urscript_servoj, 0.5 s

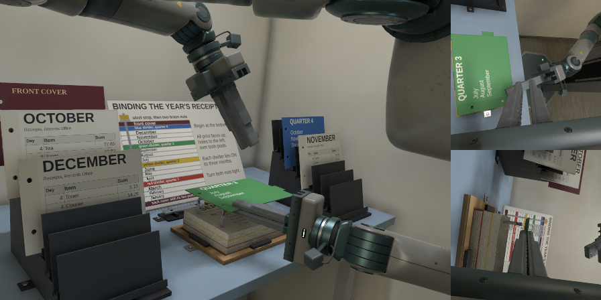R joints -21 2 -48 114 -88 -23 -19, 411 110 102, 93 38 0, 0 0 100, 1. L joints 89 45 -95 121 -66 69 -7, 417 103 241, -36 -40 -84, -89 -13 44, 14. Torso joints 744. Base. Camera -177 580 383, 80 -57 -21, -56 -82 10
servoj([-0.3737, 0.0339, -0.8338, 1.9841, -1.5274, -0.4028, -0.3267]) # right
rq_move(253) # right
servoj([1.5450, 0.7930, -1.6507, 2.1163, -1.1448, 1.2010, -0.1273]) # left
rq_move(227) # left
set_torso([0.744])
set_base([0.000, 0.000, 0.0000])

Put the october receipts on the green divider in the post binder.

servoj([-0.3621, 0.0466, -0.8410, 1.9444, -1.6065, -0.4157, -0.2252]) # right
rq_move(255) # right
servoj([1.6348, 0.9046, -1.6422, 2.0136, -1.0904, 1.3725, -0.3051]) # left
set_torso([0.743])
set_base([0.000, 0.000, 0.0001])
